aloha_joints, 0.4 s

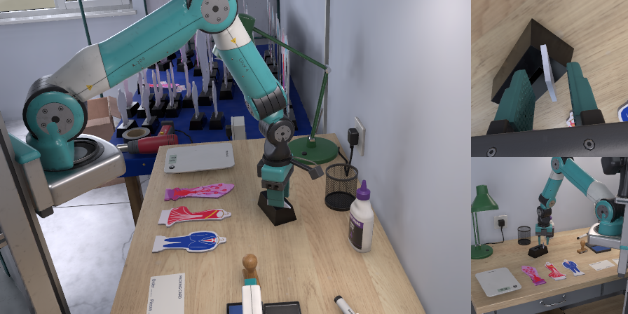R joints 28 58 104 0 18 39, 623 -314 71, 0 0 -100, -93 -38 0, 35. Torso joints 871. Camera -86 -912 686, 61 64 -47, 69 -72 -7
[0.497, 1.020, 1.811, 0.002, 0.310, 0.685, 0.37, 0.871]

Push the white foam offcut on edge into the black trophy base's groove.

[0.497, 1.020, 1.810, 0.001, 0.310, 0.685, 0.28, 0.871]
